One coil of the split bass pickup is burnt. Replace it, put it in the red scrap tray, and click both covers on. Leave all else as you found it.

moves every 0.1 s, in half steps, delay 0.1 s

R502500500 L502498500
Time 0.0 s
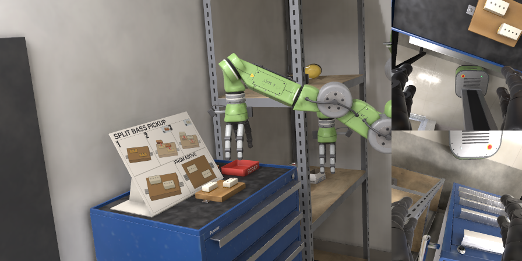C511 R615622669500600500469500405126t518426647i518574647m482574647r482426647e686587654 L526582595500600500531500595126t518574647i518426647m482426647r482574647e596546576

R502494500 L502494500
R502482500e498484500 L504482500e498484500
R502466500e498468500 L504466500e498468500
R502452500e498458500 L502450500e498454500
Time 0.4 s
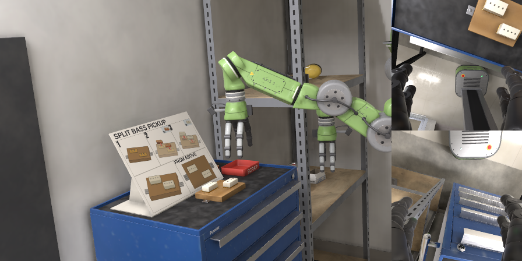C511 R615619669500600500469500405126t518426647i518574647m482574647r482426647e686585654 L526579595500600500531500595126t518574647i518426647m482426647r482574647e596544576

R504448500e500456500 L502448500e498452500
R504448500e500456500 L504448500e498452500
R502452500e498456500 L504452500e498456500
R502454500e498456500 L502452500e498456500
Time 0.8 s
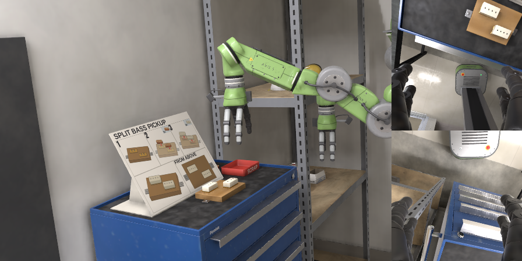C511 R615609669499600500469500405126t518426647i518574647m482574647r482426647e686576654 L526568595500600500531500595126t518574647i518426647m482426647r482574647e596534576

R502454500e498456500 L502454498e498454500
R502456498e498456500 L502456498e500454500
R502464498e498462500 L504466500e500464500
R502480500e498478500 L504480500e498482500
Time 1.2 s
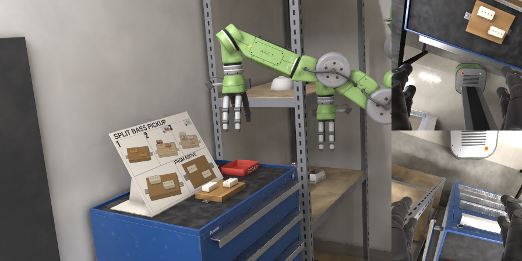C511 R615599668500600500469500405126t518426647i518574647m482574647r482426647e686566654 L526559595500600500531500595126t518574647i518426647m482426647r482574647e596524576

hold
hold
hold
hold
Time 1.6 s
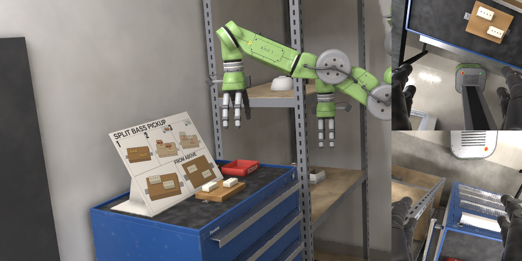C511 R615598669500600500469500405126t518426647i518574647m482574647r482426647e686563654 L526558595500600500531500595126t518574647i518426647m482426647r482574647e596522576

hold
B504502501
B514506504
B527512507
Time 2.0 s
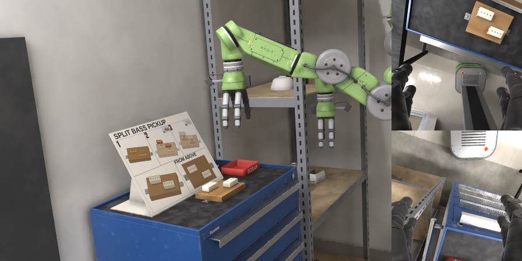C511 R614598668500600500469500405126t518426647i518574647m482574647r482426647e685563653 L526557595500600500531500595126t518574647i518426647m482426647r482574647e596522576

B537517509
B544520511
L483510496 B546520512
B544519511
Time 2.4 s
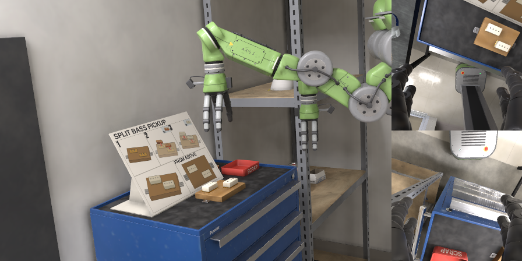C511 R598598665500600500471500404126t518426647i518574647m482574647r482426647e668563652 L512557590500600500529500596126t518574647i518426647m482426647r482574647e581522572

B537517509
R516496500 B527512507
B514506504
hold
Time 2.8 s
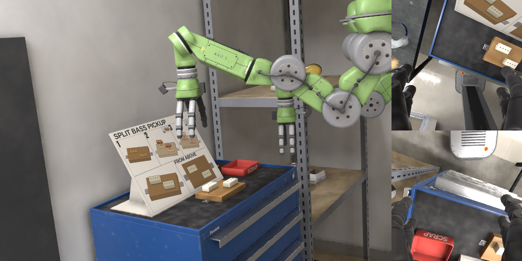C511 R576598660501600500474500403126t518426647i518574647m482574647r482426647e650563649 L491559582500600500526500597126t518574647i518426647m482426647r482574647e565522567

hold
hold
hold
hold
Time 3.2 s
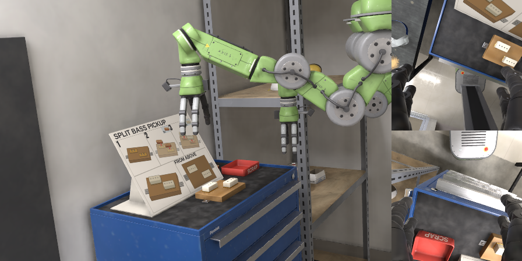C511 R579598661500600500474500403126t518426647i518574647m482574647r482426647e649563649 L494557583500600500526500597126t518574647i518426647m482426647r482574647e564522567

hold
hold
hold
hold
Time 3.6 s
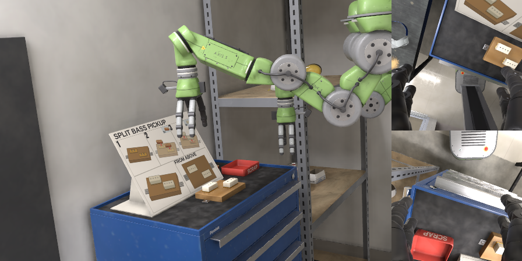C511 R576598660500600500474500403126t518426647i518574647m482574647r482426647e648563649 L492558582500600500526500597126t518574647i518426647m482426647r482574647e563522567

hold
R491502509t500503500i500497500m500497500r500503500 L498504516t500497500i500504500m500504500r500497500
R476506515t500509500i500491500m500491500r500509500 L488516534t500491500i500509500m500509500r500491500
R466504520500496500500t500512500i500488500m500488500r500512500 L492534553t500488500i500512500m500512500r500488500
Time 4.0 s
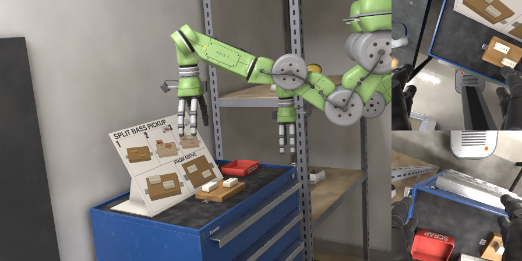C511 R577598661500600500474500403126t518427647i518573647m482573647r482427647e648563650 L493558583500600500526500597126t518573647i518427647m482427647r482573647e563522567

R464504522500494500500t500510500i500489500m500489500r500511500 L504548568500502500500t500489500i500511500m500511500r500489500
R465502526500490502500t500508500i500489500m500489500r500511500 L516552569500518502500t500492500i500511500m500511500r500489500
R467504528500482502500t500506500i500489500m500489500r500511500 L521548560500538502500t500494500i500511500m500511500r500489500
R467504526500466502500t500505500i500489500m500489500r500511500 L525548553500560500500t500495500i500511500m500511500r500489500
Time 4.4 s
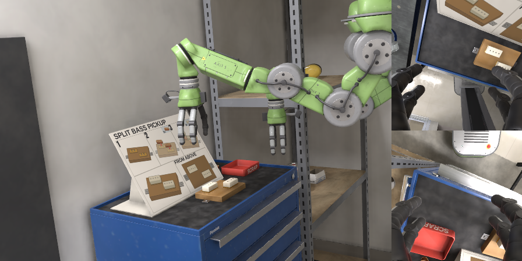C511 R569599666501600500478500402104t518440647i518559647m482559647r482441647e640564651 L492567596500600500531500595103t518560647i518441647m482441647r482560647e562529573

R467504524500452502500t500506500i500489500m500489500r500511500e457506511 L522546550502576500500t500495500i500511500m500511500r500489500e500524514
R464504522500444502500t500507500i500489500m500489500r500511500 L522548550502586500500t500493500i500511500m500511500r500489500
R462504523500442502500t500508500i500489500m500489500r500511500 L520546550500588502500t500492500i500511500m500511500r500489500
R465504524502442502500t500508500i500489500m500489500r500511500e461500513 L522548548500588500500t500491500i500512500m500512500r500488500e504528514
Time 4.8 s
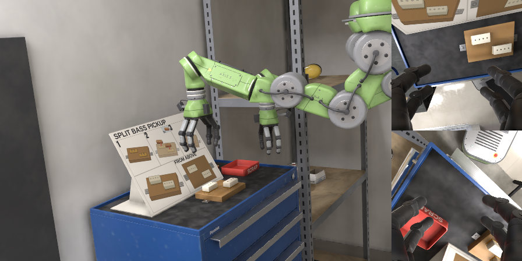C511 R560601672500600499515499401080t518449647i518545647m482545647r482455647e631564653 L497579609500600500579500561080t518552647i518455647m482455647r482545647e565536578

R467504524502442502500t500509500i500490500m500490500r500510500 L522546548500588500500t500491500i500510500m500510500r500490500
R467504524500442502500t500509500i500495500m500495500r500505500 L524546549500588500500t500491500i500505500m500505500r500495500
R466502522500442502500t500509500i500496500m500496500r500504500 L524544547502586500500t500492500i500503500m500503500r500496500
R470502520500448502500t500502499 L522544548502586500500t500498500r500498500
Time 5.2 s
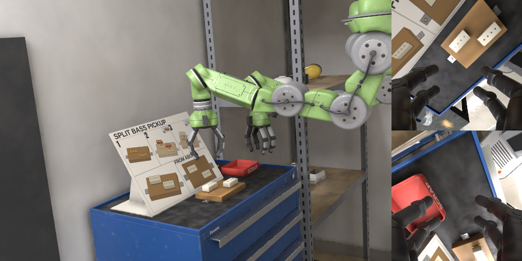C511 R552602677501600500555499416060t518459647i518535647m482535647r482465647e624563656 L501589620500600499600500501060t518541647i518465647m482465647r482535647e567544583

R474504517500454502500t500507499i500486497m500486497r500514497 L520544546502584500500t500493498i500514497m500514497r500486497
R478502515500460502500t500502500i500499500m500499500r500501500 L516536536500568500500t500498500i500501500m500501500r500499500
R481500512502468502500t500505500i500495499m500495499r500505499 L513524527500550502500t500498500i500501500m500501500r500500499
R491500507502482502500i500506501m500506501r500494501 L510512513502528502500t500498501i500494501m500494501r500506501
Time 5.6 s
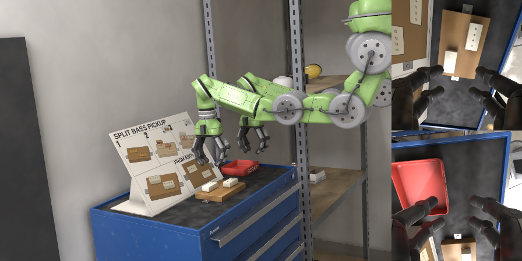C511 R546603681500600499579499439047t518465646i518528646m482528646r482472646e618561658 L504598629500600499586500449048t518535646i518472646m482472646r482528646e568551587

hold
Le490518503
Le491516505
Re496498500 Le493512505
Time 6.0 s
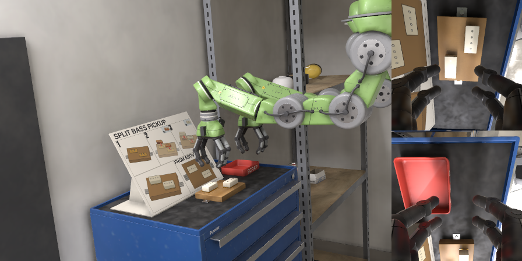C511 R546603682500600500582500443050t518467646i518532647m482532647r482468647e617560659 L505599630500600500582501442050t518533647i518467646m482467646r482533646e569553588

hold
hold
hold
hold
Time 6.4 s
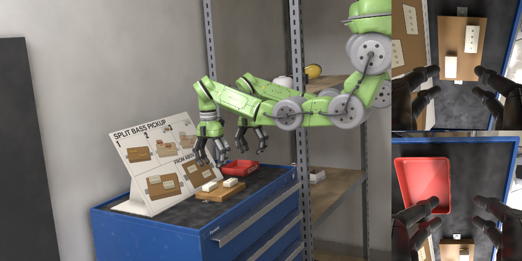C511 R545603682500600500582500443050t518467646i518533647m482533647r482467647e617560659 L505599630500600500582501443050t518533647i518467646m482467646r482533646e568555588

R503496496 L503498496
R503496496 L505498495
hold
hold
hold
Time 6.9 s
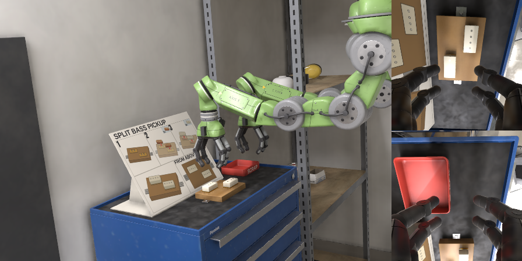C511 R546603682500600500582500443050t518467646i518533647m482533647r482467647e617560659 L505599629500600500582501443050t518533647i518467646m482467646r482533646e568555588

L492516501t500498500i500501500m500501500r500499500
L484536502498502500500t500492498i500510498m500510498r500490498
L482556502t500497500i500502500m500502500r500498500
L482562502500502500500t500494499i500508499m500508499r500492499
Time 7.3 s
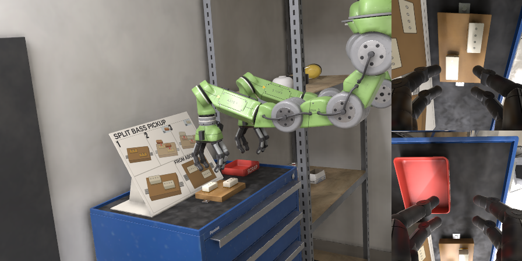C511 R546603682500600500582500443050t518467646i518533647m482533647r482467647e617560659 L504602630500600500582500442046t518531647i518469646m482469646r482531646e567556589

L490556501502502500500t500502501i500498501m500498501r500502501
L498542500t500499501i500501501m500501501r500499501
L504532498t500497500i500503500m500503500r500497500
L504524498t500499500i500501500m500501500r500499500
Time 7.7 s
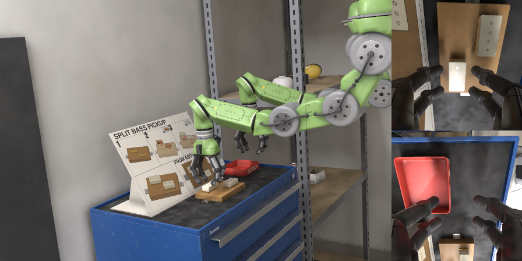C511 R545603682500600500582500443050t518467646i518533647m482533647r482467647e617560659 L501615631501600500581499441040t518528647i518472647m482472647r482527647e565560589

L504514498
Lt500501500
hold
Lt500497500i500502500m500502500r500498500
Lt500492500i500508500m500508500r500492500
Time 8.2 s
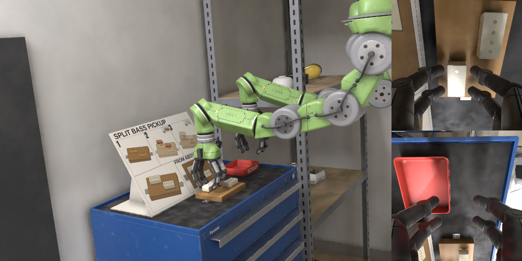C511 R546603682500600500582500443050t518467646i518533647m482533647r482467647e617560659 L501618631500600500581500441037t518527647i518474646m482474646r482526646e566561589

Lt500496500i500502500m500502500r500498500
Lt500492498i500512497m500512497r500488497
Lt500482493i500526489m500526489r500474489
Lt500472486i500540479m500539479r500461479
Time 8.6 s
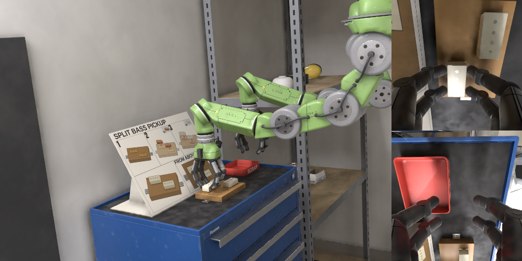C511 R546603682500600500582500443050t518467646i518533647m482533647r482467647e617560659 L501618631500600500581500441027t518521646i518478646m482478646r482521646e566561589

L502498498t500472486i500540478m500540478r500461478
Li500539478m500539478
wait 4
L502496498
hold
hold
L502486498
L502474498
L502462498
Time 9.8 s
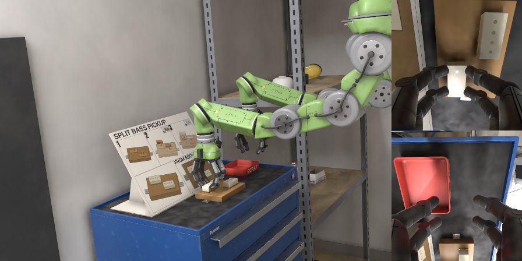C511 R545603682500600500582500443050t518467646i518533647m482533647r482467647e617560659 L501617631500600500581500441022t518519646i518481645m482481645r482519645e566561589

R504498498 L502458498
L502460500
L502468500
L502482498
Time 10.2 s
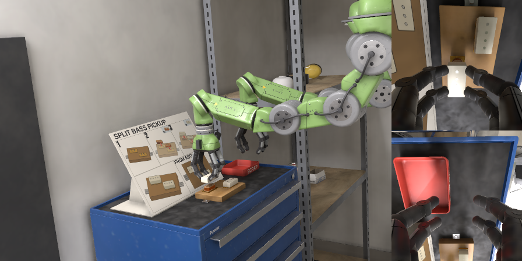C511 R546603682500600500582500443050t518467646i518533647m482533647r482467647e617560659 L501610631500600500581500441022t518519646i518481645m482481645r482519645e565558589

L502492498
hold
hold
hold
L504514498
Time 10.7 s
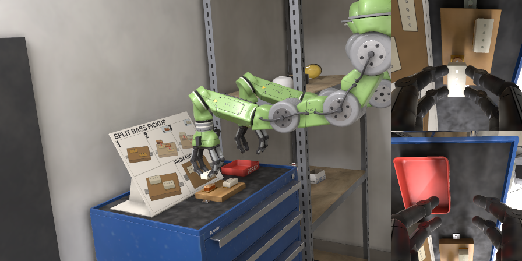C511 R546603682500600500582500443050t518467646i518533647m482533647r482467647e617560659 L501607631500600500581500441022t518519646i518481645m482481645r482519645e565557589

L504532498
L504536498
L502530498
L502526498
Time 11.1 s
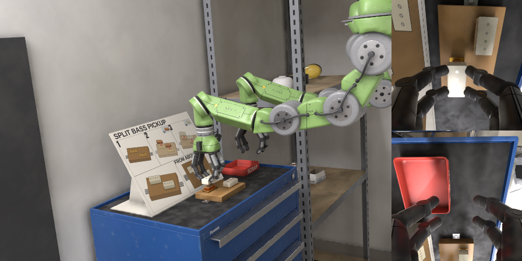C511 R546603682500600500582500443050t518467646i518533647m482533647r482467647e617560659 L501612631500600500581500441022t518519646i518481645m482481645r482519645e566559589

L504524498
L504520498
L502518498
L502514498
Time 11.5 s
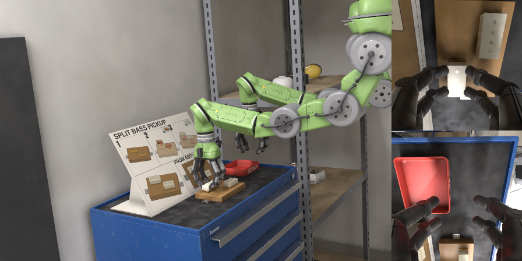C511 R546603682500600500582500443050t518467646i518533647m482533647r482467647e617560659 L501618631500600500581500441022t518519646i518481645m482481645r482519645e566561589

L504520498
L502522498
L502524498
hold
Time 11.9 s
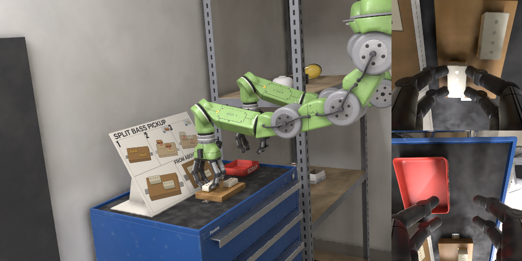C511 R546603681500600500582500443050t518467646i518533647m482533647r482467647e617560659 L501618631499600500581501441022t518519645i518481645m482481645r482519645e566561589

L502522498
hold
hold
L502510498
L502500498t500479491i500530486m500530486r500470486
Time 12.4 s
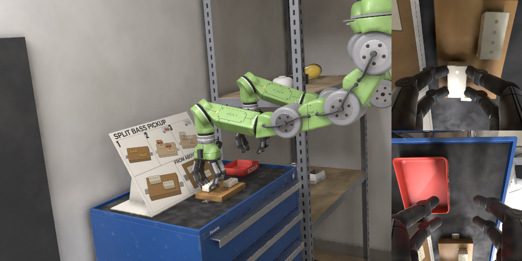C511 R546603681500600500582500443050t518467646i518533647m482533647r482467647e617560659 L501618631500600500581501441022t518519645i518481645m482481645r482519645e565561589

L502500498t500493498i500511497m500511497r500489497
Lt500501500i500500501m500500501r500500501
L504500498t500501500i500499500m500499500r500501500
Lt500501500i500498500m500498500
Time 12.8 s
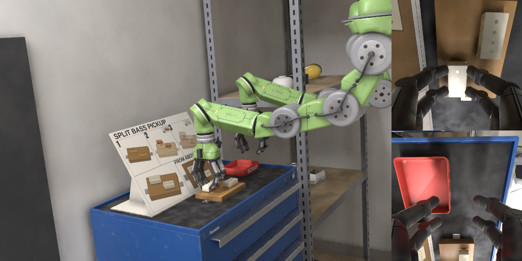C511 R546603682500600500582500443050t518467646i518533647m482533647r482467647e617560659 L501618631500600500581500441025t518521646i518480646m482480646r482521646e566561589

Lt500501499i500498499m500498499r500501499
Lt500503499i500497499m500497499r500502499
Lr500503500
Lt500501500i500498500r500502500
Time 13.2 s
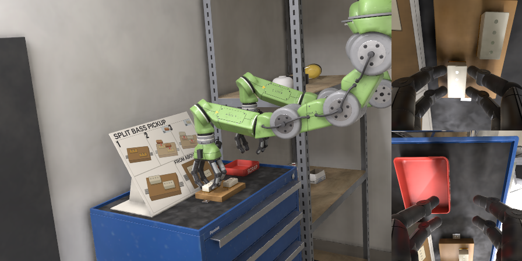C511 R546603682500600500582500443050t518467646i518533647m482533647r482467647e617560659 L501618631500600500581500441030t518523645i518477645m482478645r482522645e566561589

Lt500501501i500498501m500498501r500502501
L502494498t500504501i500495501m500495501r500505501
L502478498t500505501i500495501m500495501r500505501
L504460500
L510456501
